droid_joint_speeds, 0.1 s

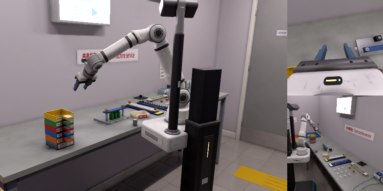R joints -74 20 102 -52 49 -86, 346 515 268, 66 14 -74, 21 -98 0, 56. Torso joints 512. Base. Camera -1088 1024 576, 81 -54 -22, -55 -84 4

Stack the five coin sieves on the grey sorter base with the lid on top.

[0.47, -0.08, 0.15, -0.06, -0.18, -0.13, 0.49, 0.000, 0.000, 0.000, 0.00]
